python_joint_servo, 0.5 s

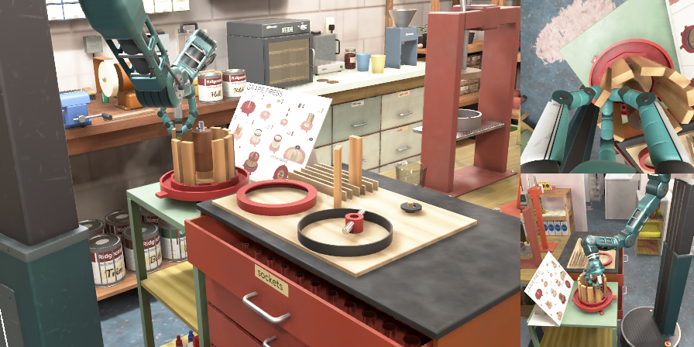R joints -24 34 76 44 -99 109, 494 277 100, -2 6 -100, 28 -96 -6, 9, tips 0 -19 153, 9 5 149, -8 5 150. Torso joints 834. Base. Camera -541 -871 481, 73 61 -32, 63 -77 -4
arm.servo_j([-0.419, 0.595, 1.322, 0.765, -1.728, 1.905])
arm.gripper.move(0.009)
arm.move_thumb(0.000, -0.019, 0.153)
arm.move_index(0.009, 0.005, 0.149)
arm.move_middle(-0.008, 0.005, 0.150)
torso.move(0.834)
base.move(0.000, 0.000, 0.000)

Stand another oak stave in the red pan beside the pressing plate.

arm.servo_j([-0.419, 0.588, 1.293, 0.762, -1.701, 1.880])
arm.gripper.move(0.000)
arm.move_thumb(0.000, -0.003, 0.146)
arm.move_index(0.005, -0.004, 0.145)
arm.move_middle(-0.005, -0.004, 0.146)
